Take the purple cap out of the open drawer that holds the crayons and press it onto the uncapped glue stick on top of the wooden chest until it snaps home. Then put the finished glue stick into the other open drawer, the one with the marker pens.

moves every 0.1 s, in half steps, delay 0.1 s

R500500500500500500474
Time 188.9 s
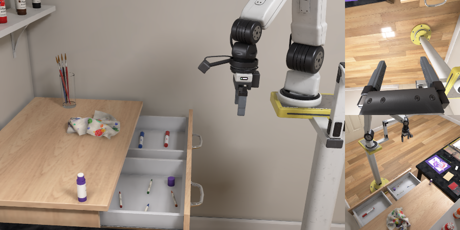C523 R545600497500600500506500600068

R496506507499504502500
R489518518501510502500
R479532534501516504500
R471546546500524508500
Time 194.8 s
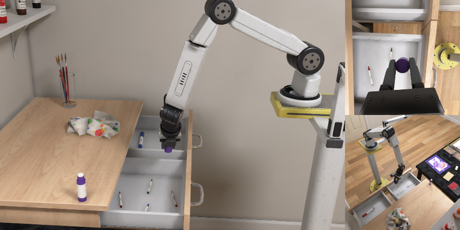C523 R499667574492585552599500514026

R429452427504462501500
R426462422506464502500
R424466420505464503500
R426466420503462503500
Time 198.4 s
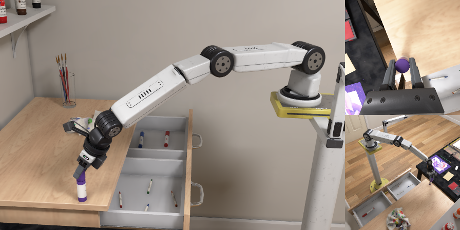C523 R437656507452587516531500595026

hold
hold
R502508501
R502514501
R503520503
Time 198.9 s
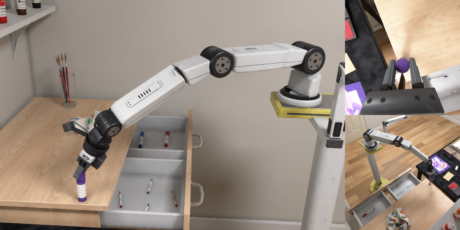C523 R437657507452587515531500595026

R505524503
R507530504
R507534504
hold
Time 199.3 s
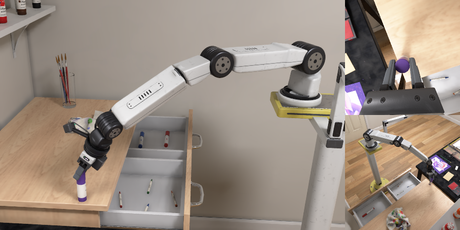C523 R437657507451586515531501595026

hold
R505504503501502496500
R502472501501506496500
R499442502501508498500
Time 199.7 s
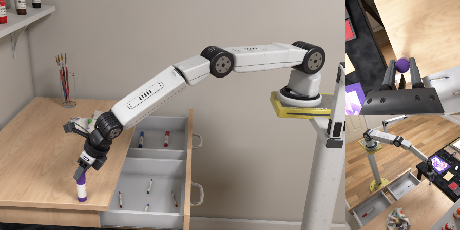C523 R437658507452586516531500595026

R500424506500508500500
R512428532500510500500
R522434558500512500500
R532456581500514500500
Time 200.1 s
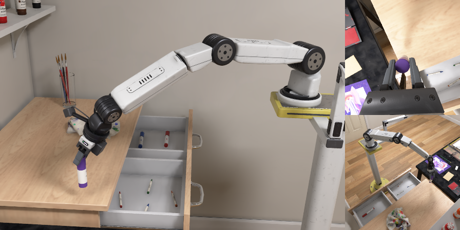C523 R438644510453586519537500593026

R538480597500516500500
R541496608500516500500
R541500610500514500500
R543500609500514500500
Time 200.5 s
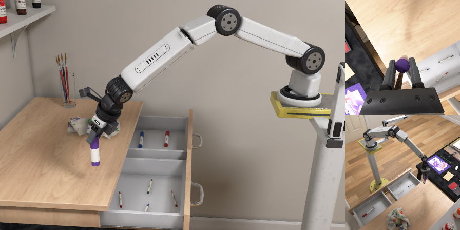C523 R445639529455586523547500588026

R543500609501516498500
R543500609501516498500
R541500608500514500500
R541500608500514500500
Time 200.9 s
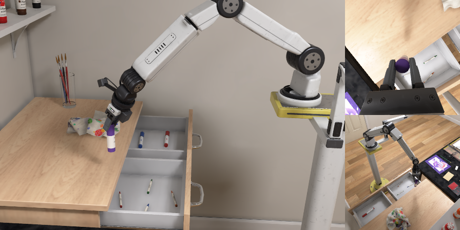C523 R454639552459587528556500583026

R541500608500514500500
R543500609500514500500
R543500609500516500500
R541500608500516500500
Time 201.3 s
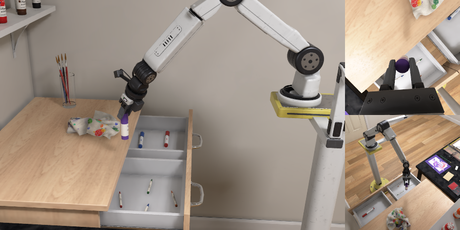C523 R463639575461587532564500577026

R541500608502514501500
R543500609502514501500
R543500609500516500500
R543500609501516498500
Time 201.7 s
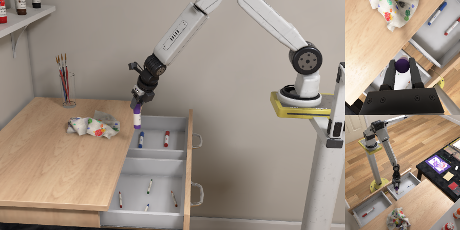C523 R472639598465586536572500570026

R541500608501514498500
R540510604500512500500
R537526599500510500500
R529558576
